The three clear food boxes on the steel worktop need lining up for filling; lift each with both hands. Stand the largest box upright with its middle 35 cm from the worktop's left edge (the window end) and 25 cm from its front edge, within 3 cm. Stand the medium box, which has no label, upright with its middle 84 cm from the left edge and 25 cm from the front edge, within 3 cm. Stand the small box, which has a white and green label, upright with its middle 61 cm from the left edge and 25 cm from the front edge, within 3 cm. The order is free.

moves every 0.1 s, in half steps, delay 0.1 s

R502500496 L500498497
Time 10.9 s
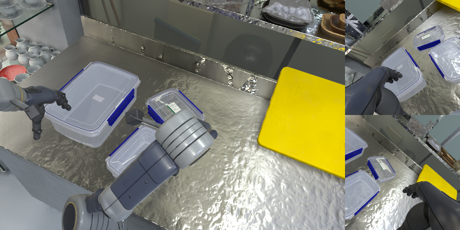C550 R518626330500600500541500591096t515488623i521606624m504606625r487607622l472604602e468636293 L428641359500600500459500409096t515512623i521394624m504394625r487393622l472396602e351629322

Lt505497501i501496499m500499500
Lt529479502i504484493m500489498r499496499
R500498497 Lt553446491i509470481m501475493r497484493l495495497
Lt549418470i511465473m501463484r494474487l489491494
Lt526426464i509477479m501467481r492468478l486485487
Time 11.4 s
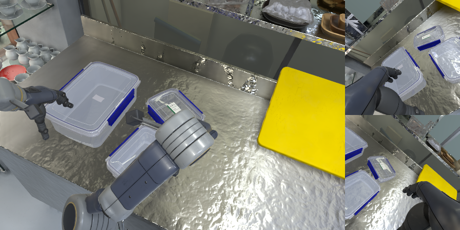C550 R518626330500600500541500591096t515488623i521606624m504606625r487607622l472604602e468636293 L428641359500600500459500409096t546491625i525380617m504381623r486387620l471395602e351629322

Lt502453474m501477482r493476479l487487486
Lt494478486i502494493m501488488r496486485l489491489
Lt494491495i501495493m501494493
Lr499498498l496496494
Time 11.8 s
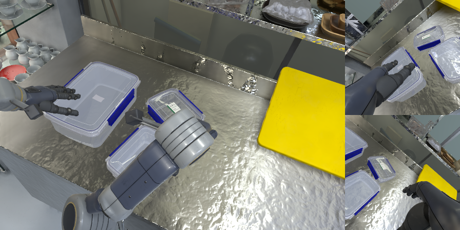C550 R518626330500600500541500591096t515488623i521606624m504606625r487607622l472604602e468636293 L428641359500600500459500409049t571415588i534357598m506345600r478353594l453379587e351629322

Rt505503501i501504499m500501500
Rt529521502i504514493m500511498r499504499
Rt553554491i508529482m501529491r497517493l495505497
Rt549582470i511535473m501542480r493529484l488512491
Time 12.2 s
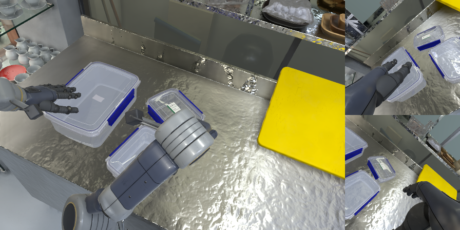C550 R518626330500600500541500591096t534499625i523613621m504613624r487609621l472605602e468636293 L428641359500600500459500409048t568413587i534357597m506343598r477352593l451376582e351629322

Rt526574464i509526478m502536477r491532477l486517483
Rt502547474m501519483r493522481l486514484
Rt494522486i502506492m501508491r496512487l489508489
Rt495509494r499505494l493504493
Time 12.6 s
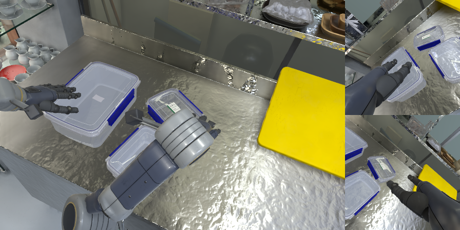C550 R518626330500600500541500591055t574578592i533643598m506653602r478643599l457620589e468636293 L428641359500600500459500409048t568413587i534357597m506343598r477352593l451376582e351629322

hold
R503498497
R504490502504502499500
R505478509512504498500e508502504
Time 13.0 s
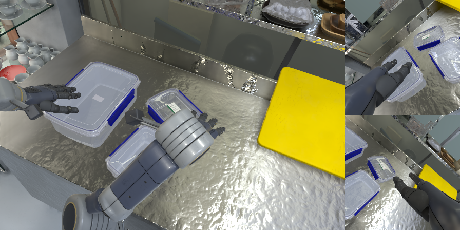C550 R518626331500600500541500591049t569587586i534646593m506657598r477648593l451623583e469636293 L428641359500600500459500409048t568413587i534357597m506343598r477352593l451376582e351629322

R507464518517506496500e519504508
R507452525523506494500e530506512
R504438530531508493500e533506512
R500426536536508494500e538504513
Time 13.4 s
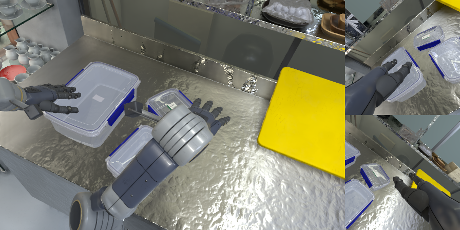C550 R520617336505599515545485588049t569587586i534646593m506657598r477648593l451623583e474637295 L428641359500600500459500409048t568413587i534357597m506343598r477352593l451376582e351629322

R493418539539506494500e544504513
R481414541542504495500e548506512
R468412544543500496500e556506512
R455416544540494499500e566508511
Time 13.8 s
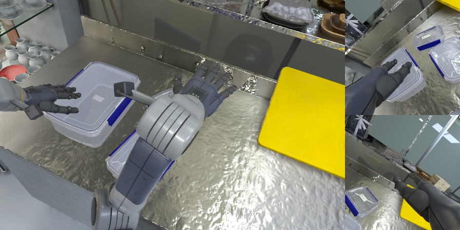C550 R518601345510591539547461579049t569587586i534646593m506657598r477648593l451623583e482637298 L428641359500600500459500409048t568413587i534357597m506343598r477352593l451376582e351629322

R441428545538490503500e572506509
R428444545533484506500e569504506
R420468544526480513500e571502502
R414492543517480517500e580502497 L502498496
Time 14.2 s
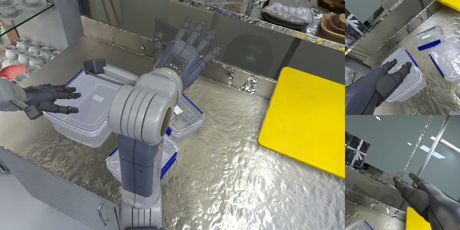C550 R503584358504576565542439568049t569587586i534646593m506657598r477648593l451623583e500637300 L428641359500600500459500409048t568413587i534357597m506343598r477352593l451376582e351629322

R416518542506480523500e582496493
R427546541495482532500e576494490
R442566536486486537500e574488487
R460580533479492540500e573488482
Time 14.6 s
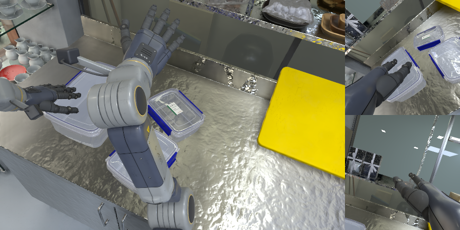C550 R484590369482574565544447572050t569587586i534646593m506657598r477648593l451623583e517635297 L428641359500600500459500409048t568413587i534357597m506343598r477352593l451376582e351629322

R477590526471500544500e566488480
R494596521468508544500e562484478
R508596517467514542500e558486476
R520592512466518540500e552484476
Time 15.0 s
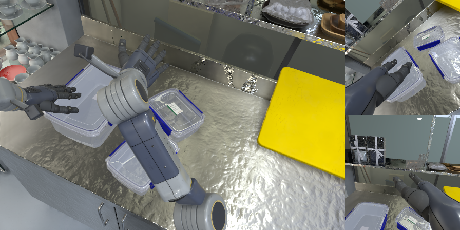C550 R479608374461576552556475579050t569587586i534646593m506657598r477648593l451623583e528633294 L428641359500600500459500409048t568413587i534357597m506343598r477352593l451376582e351629322

R528584506469522538500e548482477
R532574502472524533500e539488479
R533562499476522527500e530492483
R530550499480520524500
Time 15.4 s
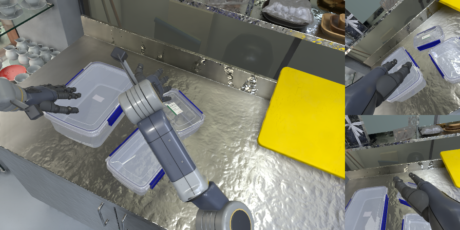C550 R485629376446573541572514568050t569587586i534646593m506657598r477648593l451623583e540629288 L428641359500600500459500409048t568413587i534357597m506343598r477352593l451376582e351629322

R523540497485516517500
R517528496489512512500
R510512497
R505502496498502501500
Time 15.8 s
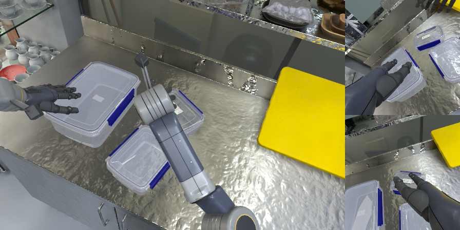C550 R489636376442571540576529558050t569587586i534646593m506657598r477648593l451623583e541632287 L428641359500600500459500409048t568413587i534357597m506343598r477352593l451376582e351629322

hold
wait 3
R500498497
R501496494
hold
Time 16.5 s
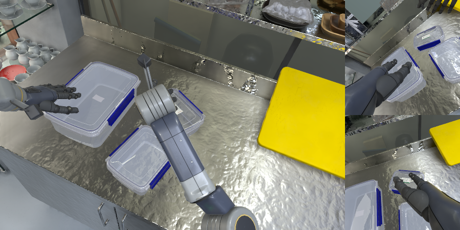C550 R489637376442571540576530557050t569587586i534646593m506657598r477648593l451623583e541633287 L428641359500600500459500409048t568413587i534357597m506343598r477352593l451376582e351629322

hold
hold
R495504504501504504500i499494507m500494507r501494508l501497504e512468493 L499506508497494493500i500502503m500505506r501505506l501504505e500500503
R489508512502506509500i499488513m500487514r501487514l502492509 L498516520492488483500i499508509m500512513r501512513l502509510e497532497
R485508517503508510500i498488513m500487514r501488512 L497520528491484476500i499508508
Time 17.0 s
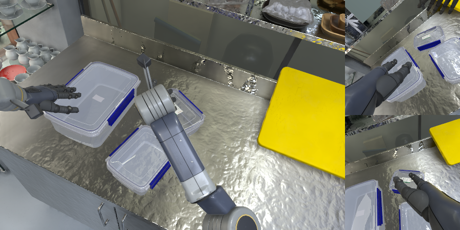C550 R489637376441570541576531557048t569587586i534645594m506656599r477647595l451622584e542630286 L428642360502600499461499408047t568413587i534357597m506344599r477353595l451377583e350629321

R481510521504508512500i498485513m500485513r501489509l502493507 L496522534490482475500i499508507m500513511r502513511l503510509
R480510524504510512500i498482512m500481512r502481512l503490508 L493520536489482473500i499509507m500517512r502517512l504514510
R482512522504510512500i497480511m500479512r503477513l503488508 L493520536489482473500i497517511m500521513r503521512l504516510
R482510519504510512500i499490505m500489506r502488507l504485508e483506511 L495516538489480473500i497521511m500512507r501511507l502509505
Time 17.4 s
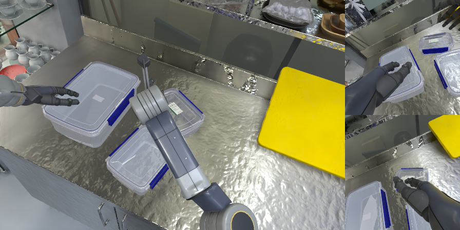C550 R484639383438563547577537552025t569587586i531622614m506631620r480624614l455609597e538632289 L428647369524597491474497403030t568413587i532370609m506366619r480375614l456394598e350642319

R482510519504510512500i499492503m500490504r501491504l502493503 L496516539489480473500i499509505m500512505r501511505l502509504e506532495
R484510521504510512500l502492503 L496514539490480475500i500499500m499500500r500501500l500501500
R484510521504510512500t499501500i500498501m500498501r500498501l500499501 L493514542490480475500t500499499i500502501m500503501r500501500l501502501
R484512521503510513500t497502500i499496501m500495502r501496501l501497501 L493514542489480473500t498497499i499507503m500506502r501504501l501503502
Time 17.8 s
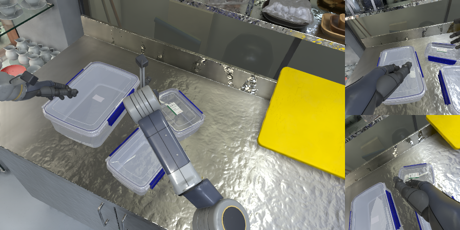C550 R480642388437556554577542547013t569587586i530611619m506619626r481611621l458597603e535633291 L427651378544589487488492401018t568413587i530382617m505377624r481386619l457403603e351650318

R485508523503510513500t500500501i500499500m500499501r500499500l500498501 L492510545489482473500t495496498i499509503m500510504r501508503l502506502
R484510521504508512500 L491508546489482473500m500508503
R485510520504510512500t501499500 L489508547489480473500t502502501i500500499m500499500r500499500l500500499
R485508520504510512500 L489506547489480473500i500498499r500497499l499498499
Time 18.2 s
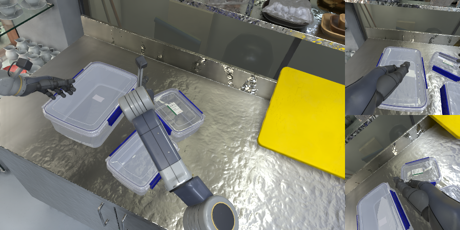C550 R477644393436549558576548544011t569588587i529610619m506618627r481610621l458595604e531635292 L426652388561578487498485401006t564409585i529391620m506386628r482392622l459408605e353654318

R485508520506510513500 L488506548489480473500t504503501l499498500e512512506
R485510520504510512500 L485506551490480475500
R488510520504510512500 L483506552488480476500
R486510521504510512500 L483504552489482473500
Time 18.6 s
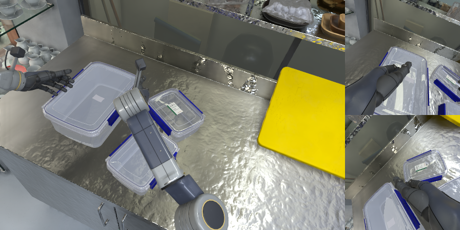C550 R473646399436541565575553539012t568587586i530610619m506618627r481610621l458594604e526638294 L424654399577563491509475404011t568412587i529389619m506382627r482389621l458406604e356658319

R488512520503510513500 L481504553489480473500
R487512518503510513500 L478506556489480473500
R488512520504510512500 L476504556489480473500
R488512520504510512500 L476504556490480475500
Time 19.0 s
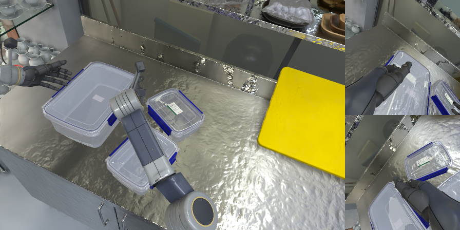C550 R470648404437534570572560535012t568587586i530610619m506618627r481610621l458594604e521640296 L420655413590545498516463409012t568412587i529389619m506382627r482389621l458406604e360660321

R487512518504508512500 L474504557490480475500
R489514519504510512500 L471506557487480474500
R489516519504510512500 L473506555488482476500
R491514515503508510500 L476506547491484479500
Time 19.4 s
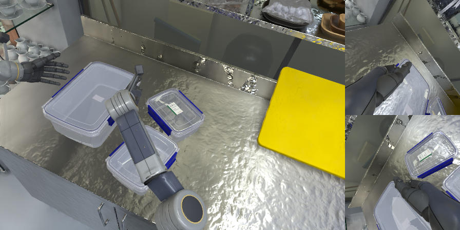C550 R467651410440526576569565532012t568587586i530610619m506618627r481610621l458594604e516642297 L414655426596526508520451415012t568412587i529389619m506382627r482389621l458406604e365659326

R495512509503506507500 L480506536493486482500
R497506503 L488502517
hold
hold
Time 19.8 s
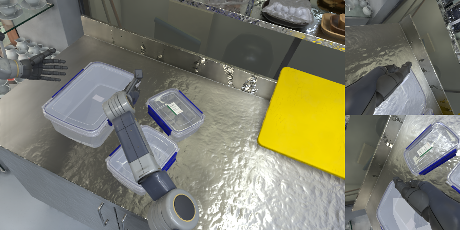C550 R466654413442521579567568531012t568587586i530610619m506618627r481610621l458594604e512643297 L410657435598514515521443420012t568412587i529389619m506382627r482389621l458406604e369656329

hold
hold
hold
hold
R502498496 L502496493e496494501
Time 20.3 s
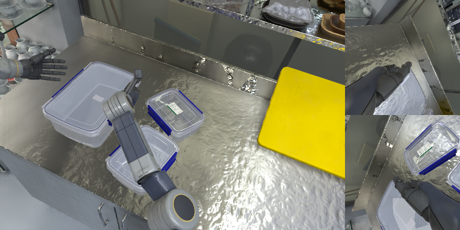C550 R465654413442521579567568531012t568587586i530610619m506618627r481610621l458594604e512643297 L410657435598515516521444420012t568412587i529389619m506382627r482389621l458406604e369656329

hold
hold
hold
R502526499 L502524499
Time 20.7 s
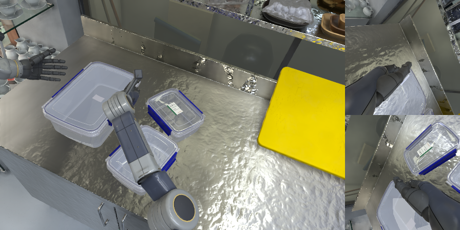C550 R466654413442521579567568531012t568587586i530610619m506618627r481610621l458594604e512643297 L410656435598515516521444420012t568412587i529389619m506382627r482389621l458406604e368656329

R502554499e496520498 L502554499
R502574499e498528494 L502572499
R503578497 L503576497
R502580496 L502580496
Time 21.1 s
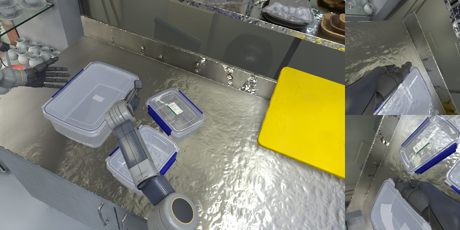C550 R466669414442521579567568531012t569587586i530610619m506618627r481610621l458594604e512649296 L410671435598514516521444420012t568412587i529389619m506382627r482389621l458406604e370662327

R501576494 L502578496
R502568496 L502568496
R497554497 L505552493
R483528504 L518528488
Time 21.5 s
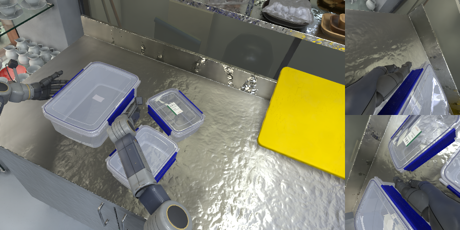C550 R466683414442521579567568531012t569587586i530610619m506618627r481610621l458594604e511655295 L410685435598514515521444420012t568412587i529389619m506382627r482389621l458406604e373666327

R468506511 L535506482
R462496510 L541496480e497520484
R468498508 L535496480e497514487
R475496507 L529496485
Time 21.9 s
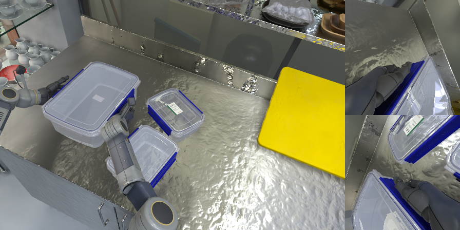C550 R459686416442521579567568531012t569587586i530610619m506618627r481611620l458594604e502654296 L417688432598515516521444420012t568412587i529389619m506382627r482388620l458406604e374671324

R475494504500500503500 L530496486
R478486502l500497501 L527490489r499505502l500504501
R480474501m499498500r499495502 L524478491m500504501r499508503l500506502
R480454498r499493503l500494502 L521458491m500506502r499510504l500508502
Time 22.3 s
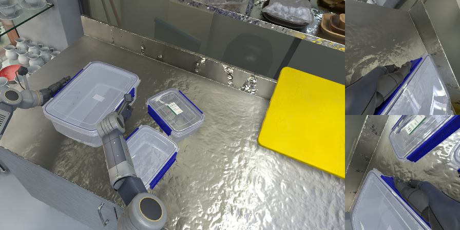C550 R458685418444524579569567528013t569587586i530610619m506621626r482616618l458599603e495650297 L418687431597517518524445420014t568412587i529389619m505378625r482383618l458401602e373672322

R479436494m499496501r500492504l501492502 L520442489498504494500m500507502r500511504l500508503
R481434492m500495502r500490504l501491503 L520440489r500512504l500509503
R481442495m500495502r500489504l501490503e501476504 L520448489m500507503r500512504
R479462496m500495502r500489504l501490503 L521468491r500512505l501509503
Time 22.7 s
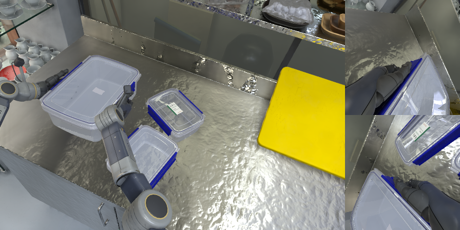C550 R458675418444525579569567528013t569587586i530610619m505620626r481615619l458598602e498648298 L418677431597517518525445420013t568412587i529389619m505380625r481385619l458403603e371670322

R478478498m500495502r500488504l501490503 Lm501507503r501513505
Rr500488504l500490503
Rr500488504l500490504 Lr501513504l501508502
Rr500488504l500489504 Lr501513504
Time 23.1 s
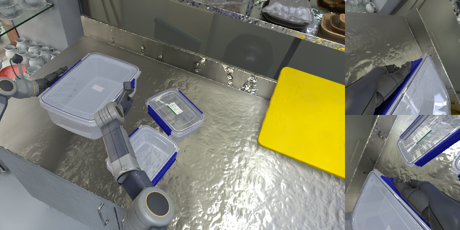C550 R459673418444525579569566528012t569587586i530610619m505618626r481613620l458596603e499645298 L418675432597518518525445420012t568412587i529389619m506382626r481387620l458405604e370669323

Rr500488504 L524492488r501514504
Rr501488504 Lm500506502
Rr501488504l501490503 L525494490r500514504
hold
R464488493 L514494486r500514504l500506502
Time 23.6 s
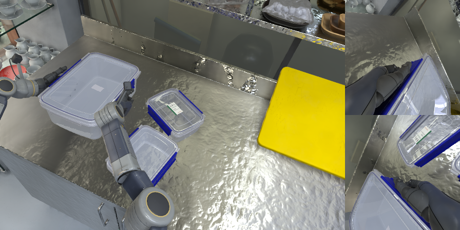C550 R459673418444525579570566528011t569587586i530610619m505616627r481611621l458594604e499645298 L417675431597518518525446420011t568412587i529389619m506383627r482388620l459406604e370669323

R447488486508498509500m500499500r501488504l501490502 L499496480498506491500
R424490476509498508500 L479500474498508491500m500505501
R408496469509498508500 L461504467500508490500r501515504e484504487
R397506465509500508500m500501500 L451514462498508488500
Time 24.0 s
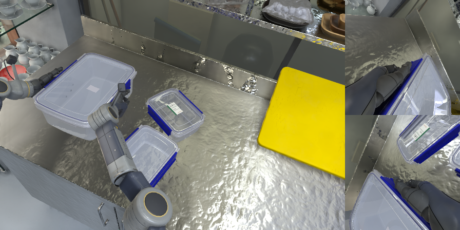C550 R453673416445525580570565528011t569587586i530610619m505616627r482611621l459593604e498646298 L412675430597518518525446420011t568412587i529389619m506383627r481388620l458407604e368670321

R396516466m500502500 L451524462498510488500
R413528472508498509500l500492502 L468534470500510490500m500504502r500515505
R439536482 L495544478l500505502
R462534492506498511500e459522484 L516540485
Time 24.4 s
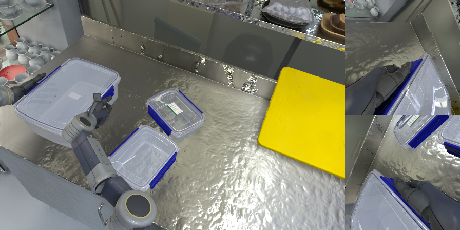C550 R437681409447524581572563528012t569587586i530610619m505618627r482611621l459594604e487649296 L396682424597515516522447418012t568412587i529389619m506383626r481388620l458406604e364673315

R473522496r500488503e466520486 L524530488
R474510493 L527518489r501517505
Rl500492503
R473492496 Lr501517504
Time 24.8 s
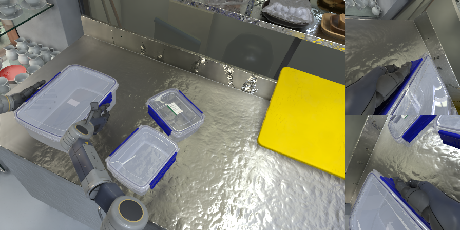C550 R436686409448524582572563528012t569587586i530610619m505618627r482610621l459594604e485652295 L395688423597516516522448418012t568412587i529389619m506383627r482388621l459406605e365674315

L527500491m500504501
Ri500502500m500502499r499491502l498493502 Li500498499m500501500r500514504l499503501
R482492494i501507498m500507497r498497501l497499500 L521500494i501494498m500495498r499509503l498498499
R493492488r497499501l497500500e517522496 L510498500m499494498r498507502l498497499
